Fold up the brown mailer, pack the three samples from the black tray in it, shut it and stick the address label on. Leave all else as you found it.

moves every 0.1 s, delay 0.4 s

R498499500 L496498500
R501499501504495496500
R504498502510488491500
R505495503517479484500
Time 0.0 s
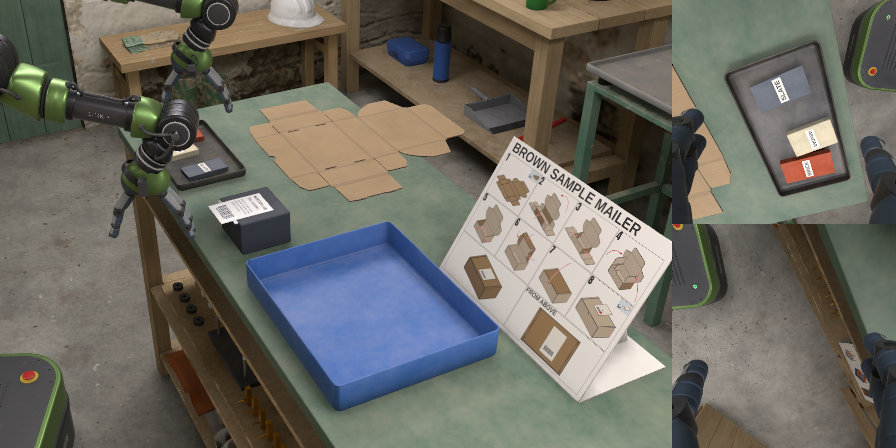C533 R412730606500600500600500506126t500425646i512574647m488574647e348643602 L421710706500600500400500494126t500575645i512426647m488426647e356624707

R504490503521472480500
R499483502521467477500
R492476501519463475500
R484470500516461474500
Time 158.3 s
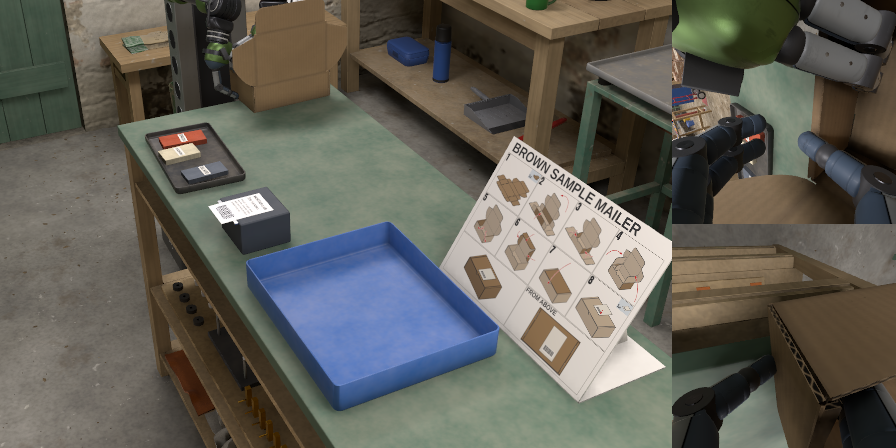C533 R432748808542590487579471554004t500486644i512508646m488508646e365686889 L437728796440569459565572526025t500519644i512477646m488477647e459676900

Rt500501500 Lt500529508
Ri500499500m500499500 Lt500533508
Lt500535508
Lt500538507
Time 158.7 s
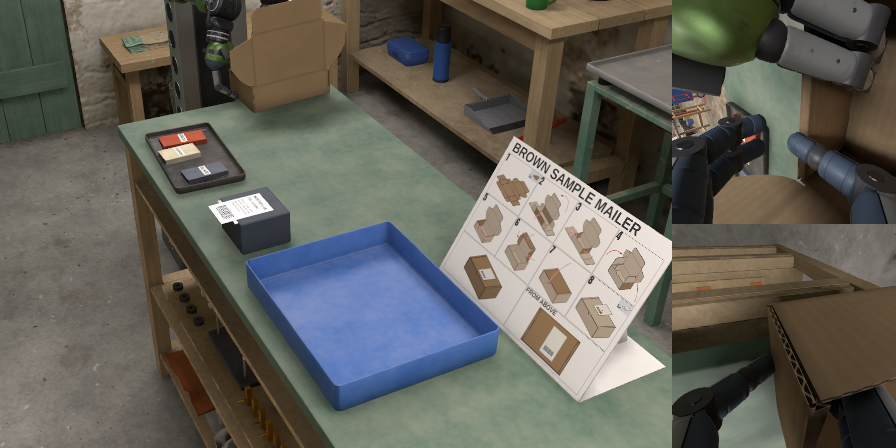C533 R432748808542590487579471554006t500485644i512508646m488508646e365686889 L437730796440569459565572526017t500511641i512477646m488477647e460676900

L499513502t500539506
Lt500541506
Lt500542505
Lt500542505
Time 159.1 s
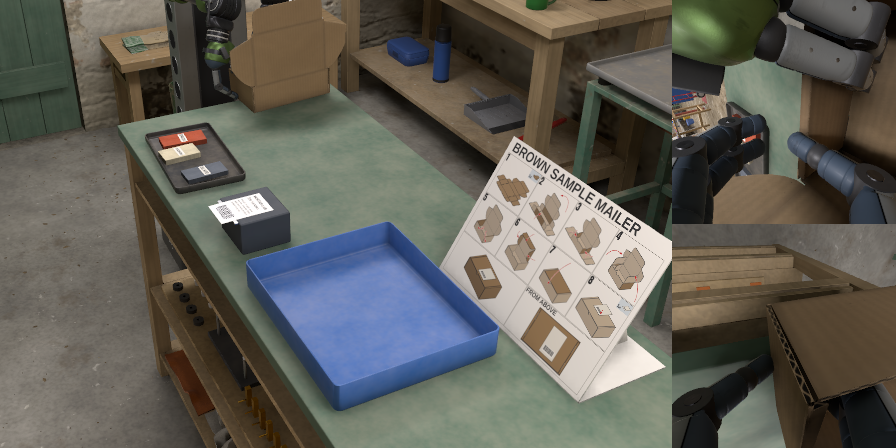C533 R432748808542590487579471554007t500484645i512508646m488508646e365686889 L437730796440569459565572526017t500512641i512477646m488477647e460676900

Lt500543504
hold
hold
Lt500541504
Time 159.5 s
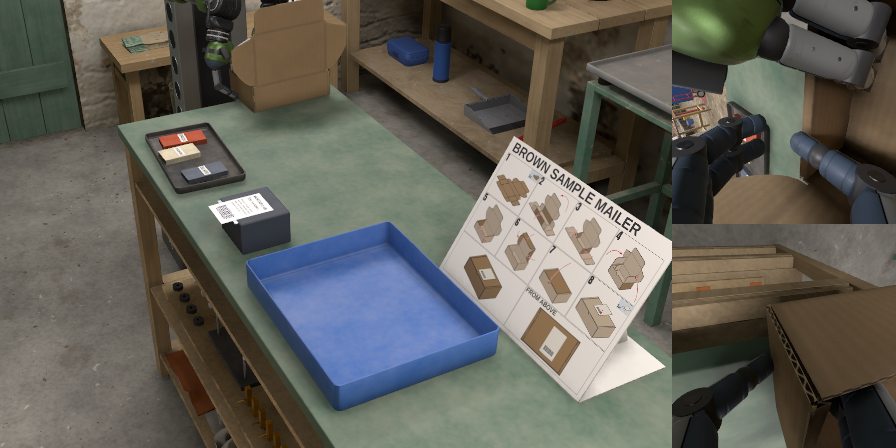C533 R432748809542590487579471554007t500484645i512508646m488509646e365686889 L437729796441569458565572526020t500514642i512477646m488477647e460676900

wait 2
L499507502
L498497501
L498487501
L502481503
Rm500497499 L514478510
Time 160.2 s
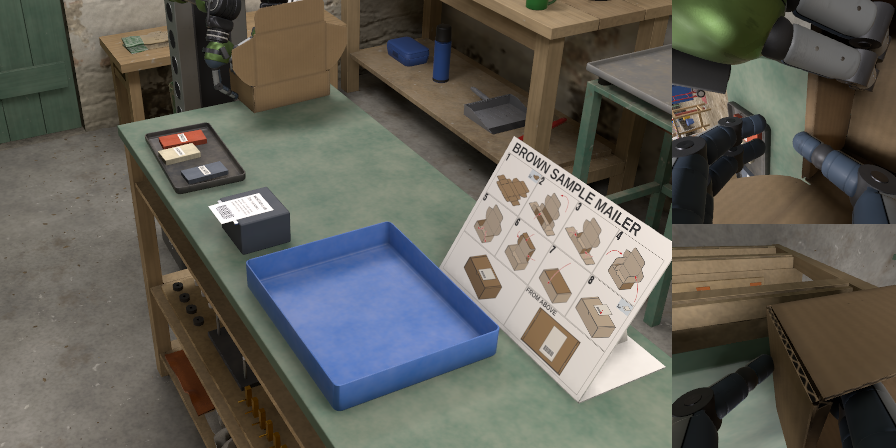C533 R432748809542590487579471554007t500484645i512508646m488509646e365686889 L437729796441569458565572526022t500516643i512477646m488477647e460676900

R500500501 L525479516t500520500
L522481514499500500500t500484500
Lt500472499
Lt500473498
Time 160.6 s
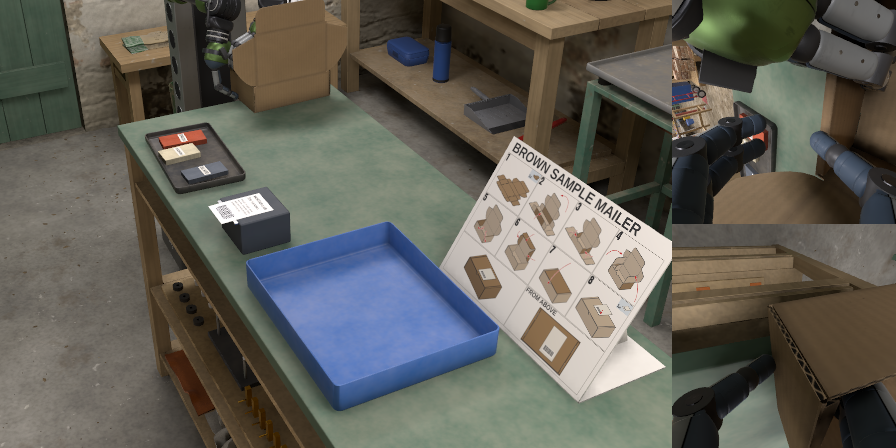C533 R432748808542590487579471554007t500485645i512509646m488510647e365686889 L436724795440569459564572527041t500535647i512477646m488477647e459676900

Lt500484498
hold
hold
hold
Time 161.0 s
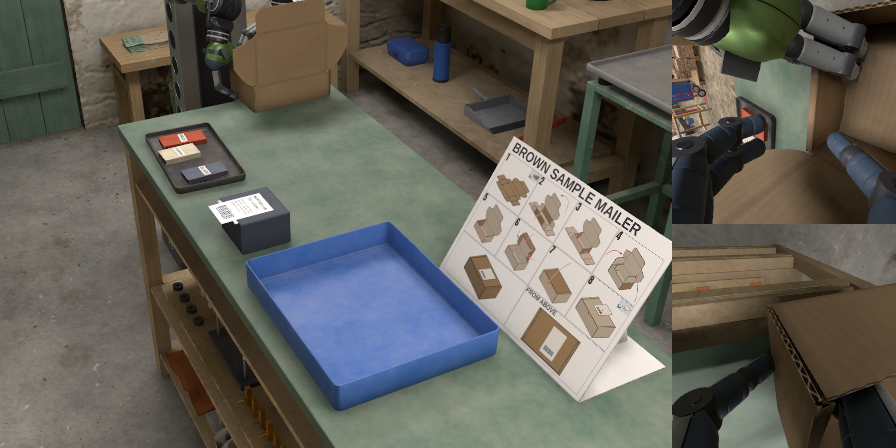C533 R432748808542590487579471554007t500484645i512509646m488509647e365686889 L443719800441569459565571527046t500540648i512477646m488477647e461678904

R500497501t500503499i500497499m500496498 L518498515501501497500
R500495500500501500500t500508497i500493498m500492497 L535496528501503493500
R502495497500504500500t500514494i500489496m500488495 L549495540502505490500
R505496495500508500500t500515493i500489495m500487494 L553494543502506489500
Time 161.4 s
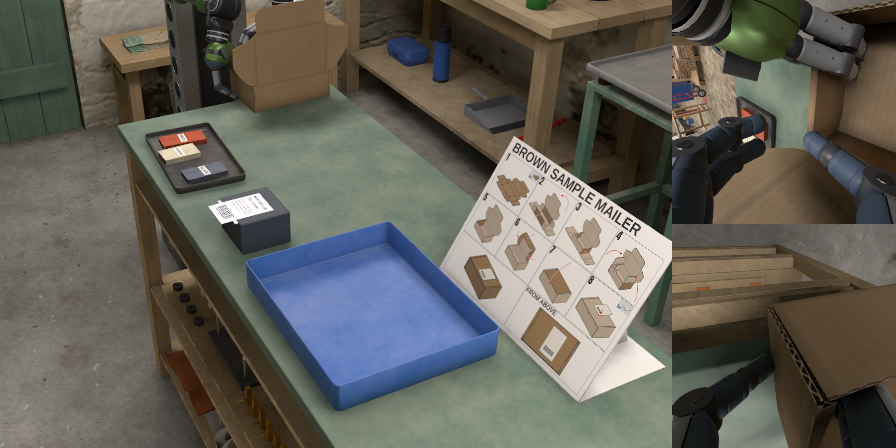C533 R432748808542590487579471554007t500484645i512509646m488509647e365686889 L443719800441569459565571527030t500525646i512477646m488477647e461678904

R505498495i500489495 L554494544503506489500
Rm500487494 L554495544503506489500
R501500499500502499500t500514494 L553495544502506489500
L553495544502506488500
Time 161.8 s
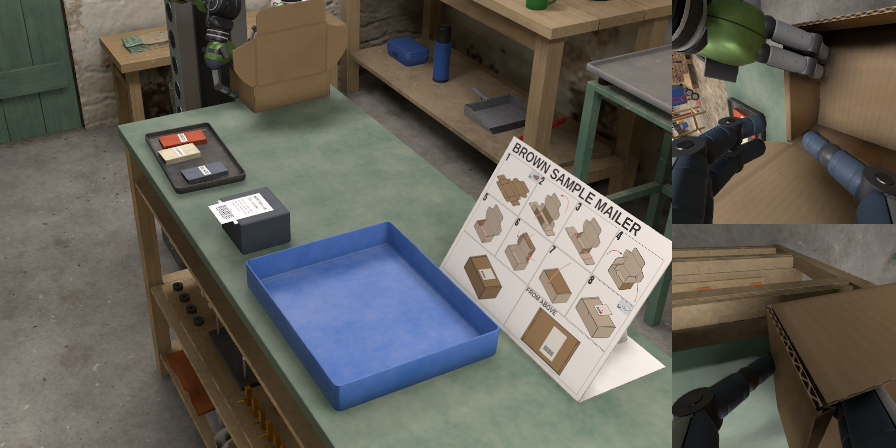C533 R432747808542590487580471553005t500485644i512507646m488508646e365686889 L452718806444573461570567526030t500524646i512477646m488477647e463680909

R499499501 L553495544502505488500
L553494544503505488500
L553494544503505489500
L553494543503506489500
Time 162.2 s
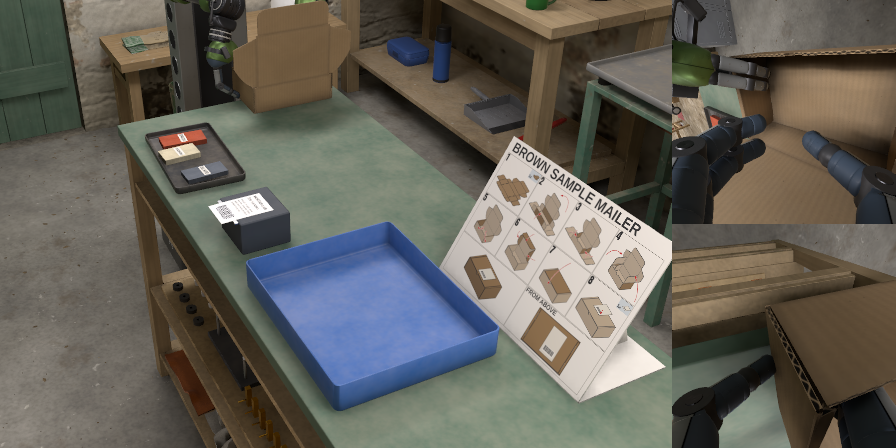C533 R434747806541590484583471548004t500486644i512507646m488508646e367686887 L470716821451581467579557522030t500524646i512477646m488477647e465683918

L553495543502506489500
L552495542502506489500
L544496537502505490500
L534496529502503492500
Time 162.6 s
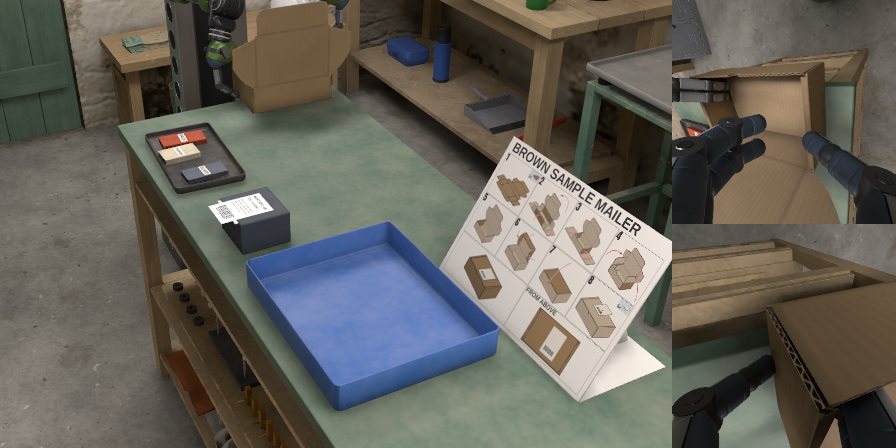C533 R433747806541590484583470548004t500486644i512507646m488508646e367686887 L488715836460587472587546519030t500524646i512477646m488477647e466685925

L520498518501502495500
L509499509501501497500
hold
L500499501
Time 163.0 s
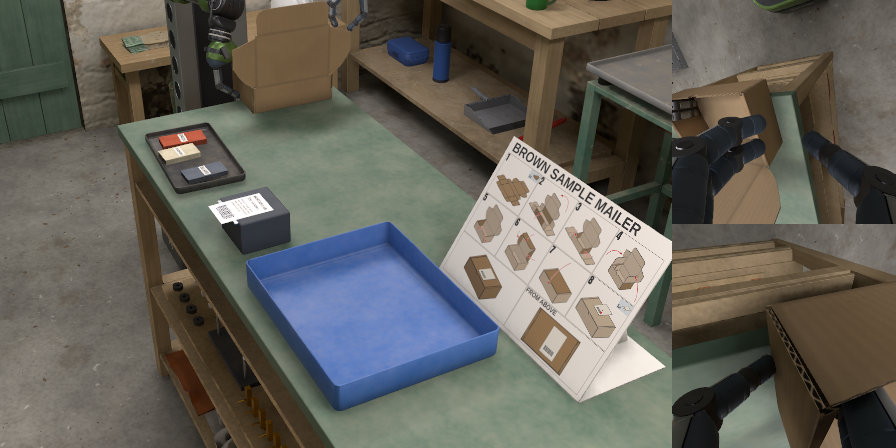C533 R434747806541590484583470548004t500486644i512507646m488508646e367686887 L505713850469592476593535513030t500524646i512477646m488477647e466686931

hold
hold
hold
hold
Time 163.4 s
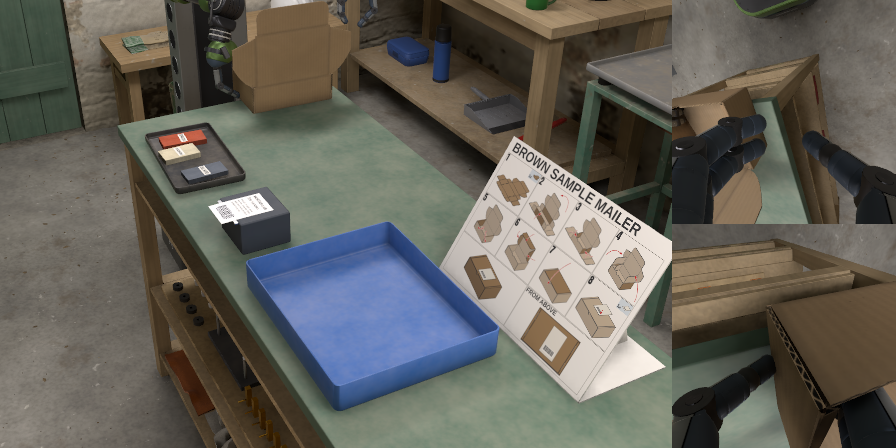C533 R434747806541590484583471548004t500486644i512507646m488508646e367686887 L511713854473594478594530512030t500524646i512477646m488477647e466686933

hold
L499499500
hold
hold
L499499501
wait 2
B503498500
B511494501
B523488502
B535483503
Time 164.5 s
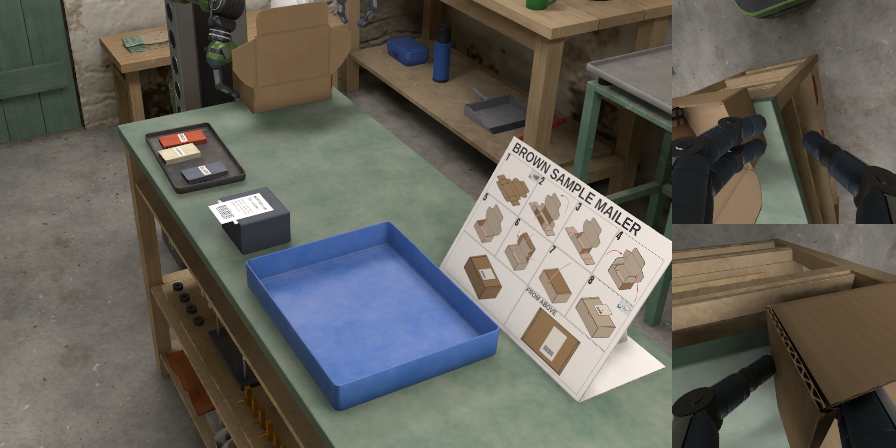C533 R434747806541590484583471548004t500486644i512507646m488508646e367686887 L511713854473594478595530512030t500524646i512477646m488477647e466686933

B544478503
B550475504
B552473504
B551474504
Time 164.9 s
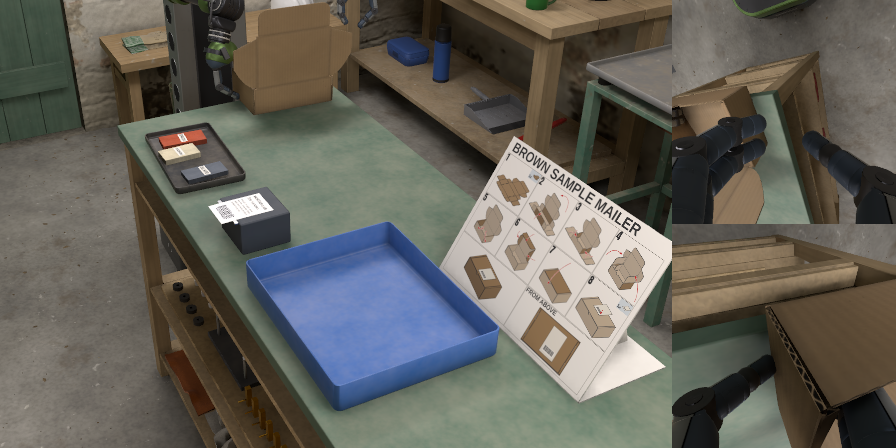C533 R434746801541590484583471548004t500486644i512507646m488508646e367686882 L511712849473594477594530512030t500524646i512477646m488477647e466686928

B546477504
B538481503
B528485502
B517491502
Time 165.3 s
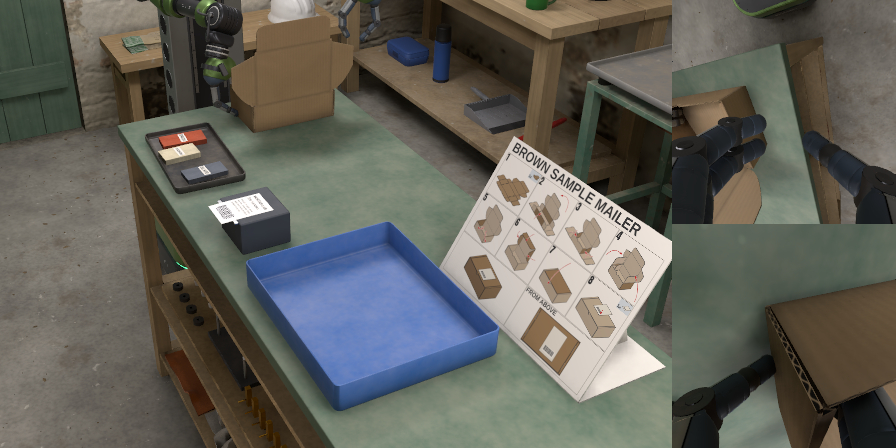C533 R436747775541590485582470549004t500486644i512507646m488508646e367686859 L512713824473594478594530514030t500524646i512477646m488477647e466686905

hold
hold
hold
hold
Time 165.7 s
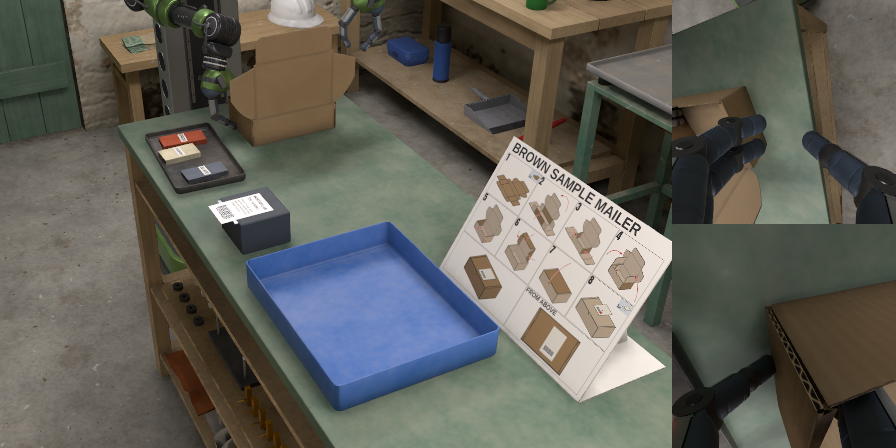C533 R437747758542590485582470549004t500486644i512507646m488508646e368686840 L512713808474594478594530515030t500524646i512477646m488477647e466686887

hold
R500501497500500500500
hold
Rt500513495m500486493
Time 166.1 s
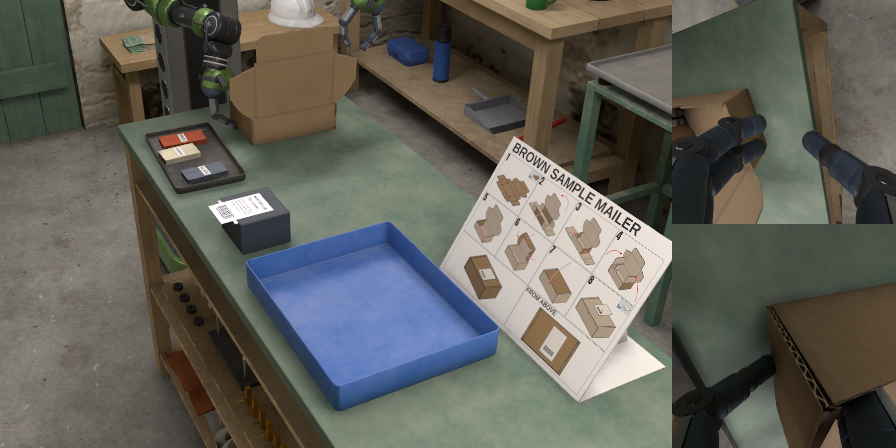C533 R437746759542590485582471550004t500486644i512507646m488508646e368686838 L513712809474594477594530515030t500524646i512477646m488477647e466686886

hold
hold
hold
hold
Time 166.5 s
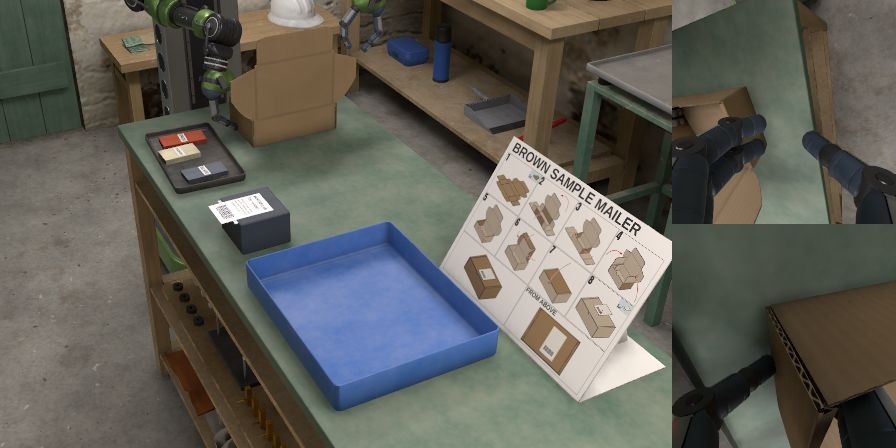C533 R437747758541590485582471550004t500486644i512507646m488508646e368686837 L513713808473594478594530515030t500524646i512477646m488477647e466686885

hold
Rt500508497i500493497m500492496
Rt500501500i500499500m500499500
Rt500499500i500501500m500501500
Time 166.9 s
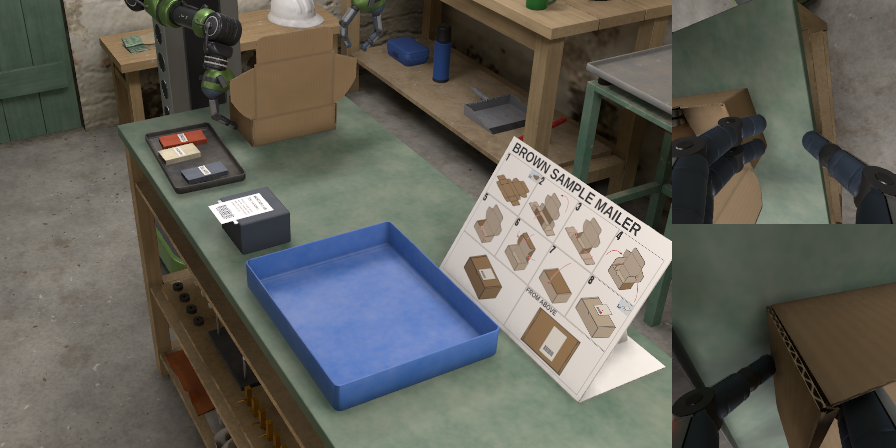C533 R437747759541590485582471550004t500486644i512507646m488508646e368686838 L513713808473594478594530515030t500524646i512477646m488477647e466686886

Rt500498500i500503500m500502500
Rt500497500i500504500m500503500
Rt500493500i500509500m500509500
Rt500483501i500519500m500518500
Rt500476501i500524500m500524500
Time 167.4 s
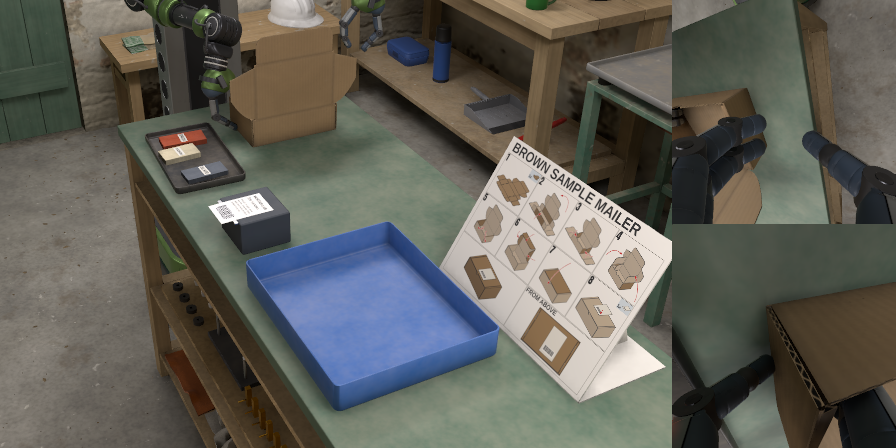C533 R437747758541590485582471550007t500485644i512508647m488509647e368686838 L513713808474594478594530515030t500524646i512477646m488477647e466686886

Rt500472501i500527500m500527500
Rt500471500i500530500m500530500
Rt500464499i500530500m500530500
Rt500463497i500525499m500524499
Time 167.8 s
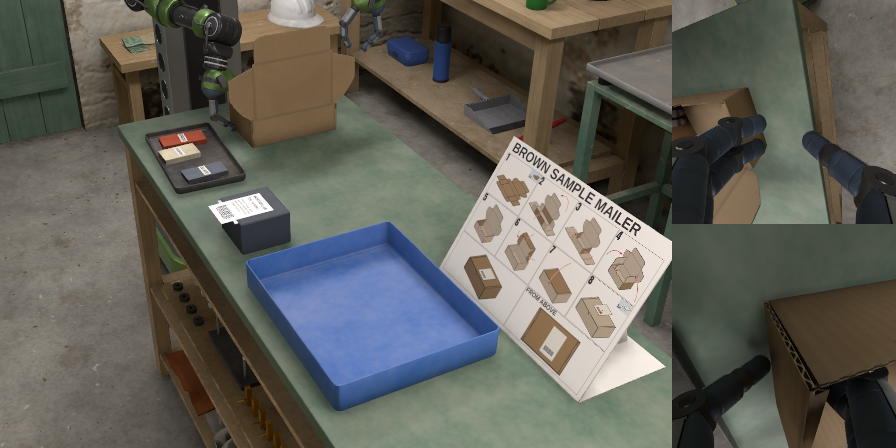C533 R437747758541590485582471550022t500477645i512516647m488517647e368686838 L513713808473594478594530515030t500524646i512477646m488477647e466686886

Rt500465495i500518499m500517499
Rt500469491
hold
Rt500484493i500501500
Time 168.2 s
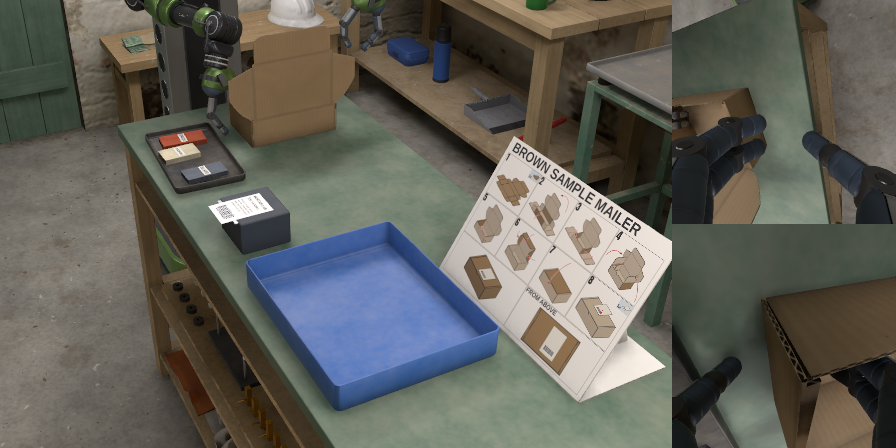C533 R438745758542590484582471550081t500452646i512550648m488550648e368686837 L513713809473594477594530515030t500524646i512477646m488477647e466686886

Rt500491496
Rt500497498
Rt500502500
Rt500504501
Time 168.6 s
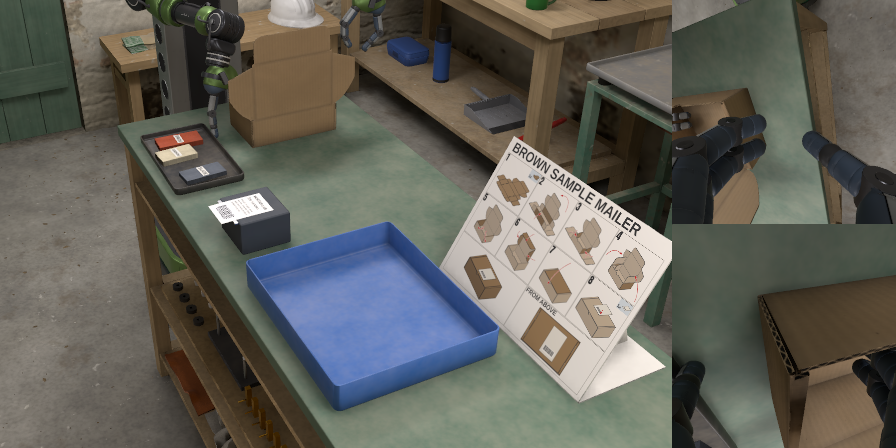C533 R438745758540590483582473551126t500420643i512567647m488566647e369686837 L513713809473594477594530515030t500524646i512477646m488477647e466686885

Rt500506502
Rt500508504
Rt500510505
Rt500512505
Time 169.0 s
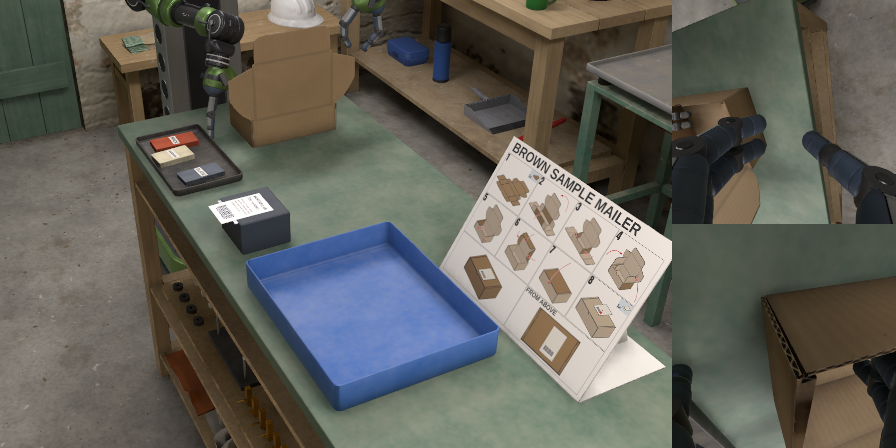C533 R438745758540590483582473551126t500414640i512567647m488567647e369686837 L513713808473594478594530515030t500524646i512477646m488477647e466686885

Rt500514506
Rt500515506
Rt500516506
Rt500517506
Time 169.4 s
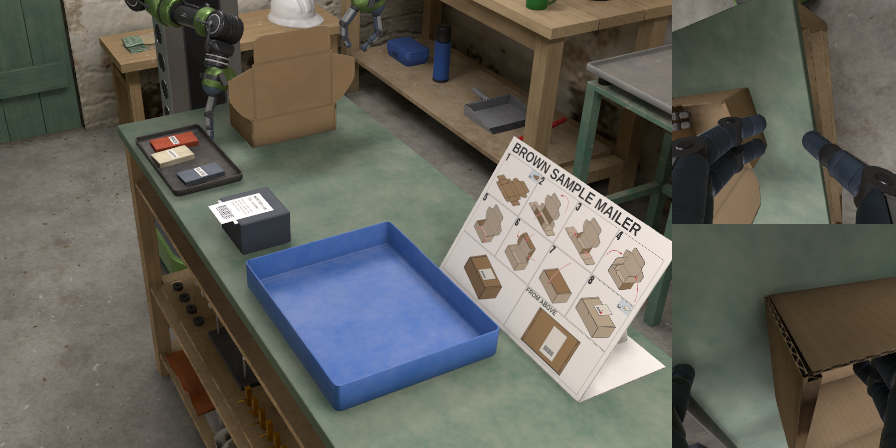C533 R437745758540590483582473551126t500417641i512567647m488567647e368686837 L513713808473594478594530515030t500524646i512477646m488477647e466686885

Rt500518506
Rt500517506
Rt500516506
Rt500515505
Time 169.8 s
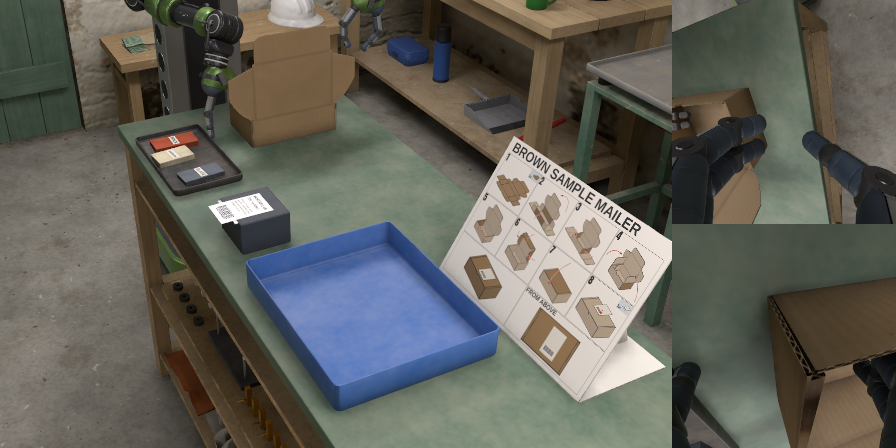C533 R437745758539590483582474550126t500421643i512567647m488567647e368686837 L513713808474594478594530515030t500524646i512477646m488477647e466686885

R501498503504499498500t500514505
R501477504507497503500
R500454505511494508500
R498436505514491515500t500498499
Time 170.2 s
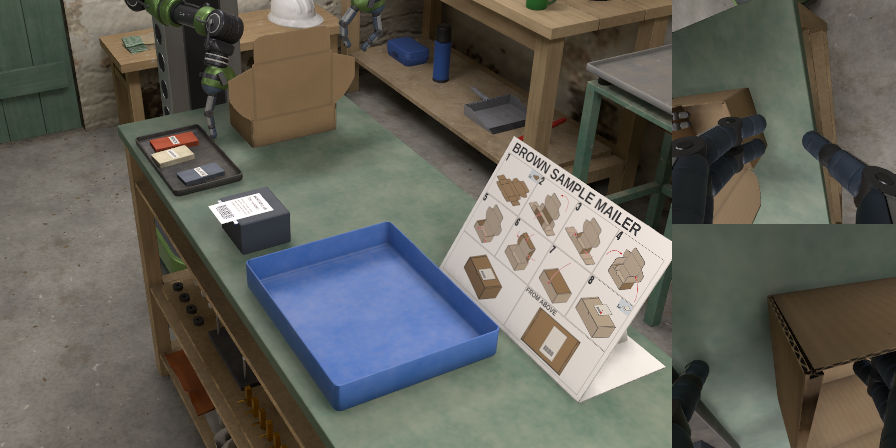C533 R437745758539591482583474550123t500427645i512567647m488567647e369686837 L513713808474594478594530515030t500524646i512477646m488477647e466686885

R491437501514491517500t500493497
R475453485510493515500t500493496
R458472470505498511500t500495497
R445488462502504510500
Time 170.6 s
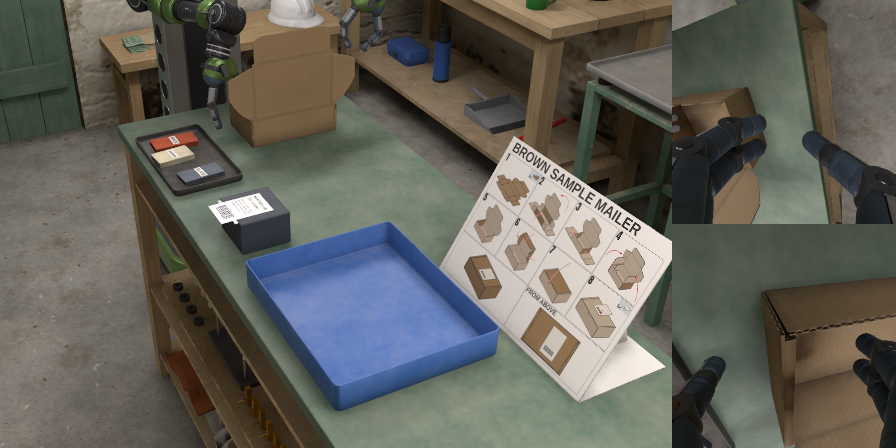C533 R437737759534594491582476552110t500440650i512567647m488567647e371686835 L513713808474594478594530515030t500524646i512477646m488477647e467686885

R440500464501509511500
R440514469500513512500
R446525475500513511500
R460531483500510509500
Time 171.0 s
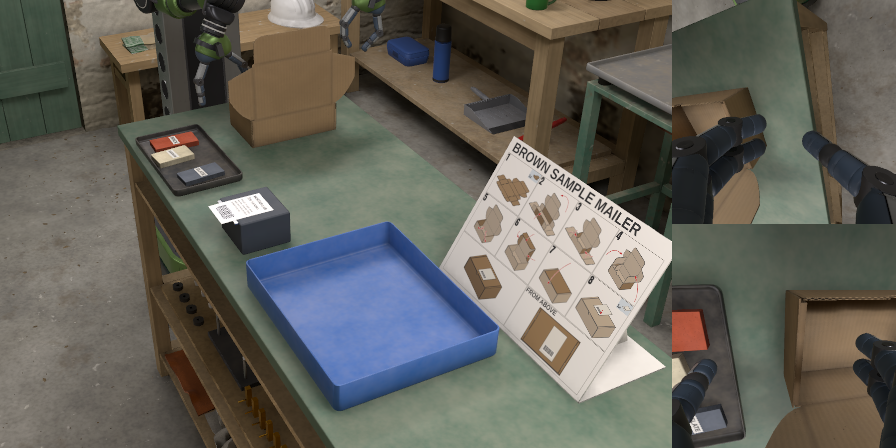C533 R428722754518598502582484555117t500433646i512567647m488567647e377684827 L513713808473594478594530515030t500524646i512477646m488477647e466686886

R475529490500506506500
R488519496499503503500
R495509499
hold
